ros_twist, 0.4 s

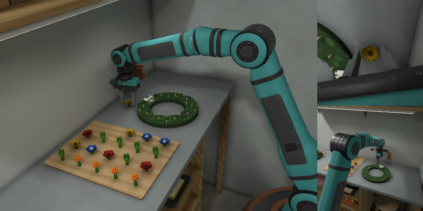R 875 67 27, 0 0 -100, 96 29 0, 46. Camera 36 915 692, 53 -68 -51, -80 -60 -4

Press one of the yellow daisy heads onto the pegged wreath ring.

twist: {linear: {x: 0.000, y: -0.001, z: 0.001}, angular: {x: 0.01, y: -0.01, z: 0.00}}
gripper: {position: 0.032}
